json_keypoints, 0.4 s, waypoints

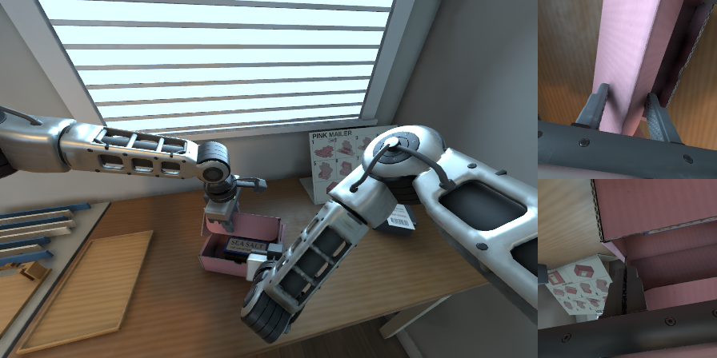R 405 -2 115, 85 -9 -51, 9 100 -1, 2. L 448 125 166, 19 -2 -98, -98 10 -19, 46. Base. Camera 127 6 546, 80 5 -59, 6 -100 0
{"right": {"points": [302.7, 8.5, 177.1, 404.1, -12.8, 115.5, 406.1, 9.2, 115.2]}, "left": {"points": [425.5, 126.7, 283.9, 416.0, 128.0, 159.8, 480.6, 121.3, 172.4]}, "base": [0.0, 0.0, 0.000]}

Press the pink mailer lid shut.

{"right": {"points": [302.7, 9.4, 177.2, 403.3, -19.8, 115.6, 406.8, 18.1, 115.1]}, "left": {"points": [425.1, 127.0, 283.0, 415.7, 127.9, 159.0, 479.6, 121.5, 171.3]}}
